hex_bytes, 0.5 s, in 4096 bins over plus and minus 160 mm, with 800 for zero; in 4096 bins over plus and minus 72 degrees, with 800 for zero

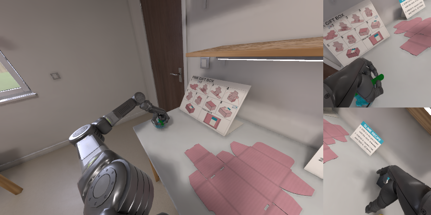R 408 326 -234, 7 100 5, 77 -9 63, 96, tips 15 -11 123, 24 104 125, 6 104 126, -10 40 66, -22 39 60. L -52 428 542, 9 97 -23, -95 1 -30, 5, tips 18 -31 108, 19 -59 109, 7 -44 67, -10 -40 59, -22 -40 54. Base. Head 65 26. Camera 1298, -7 49 87, 99 14 0

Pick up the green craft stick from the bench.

8008008008008008000008008008008008008008008008008008008008008008008A96A759B9789D161DFFF8008008008008008008007F27DE8027ED7DD7FA7F27DF800800800800800
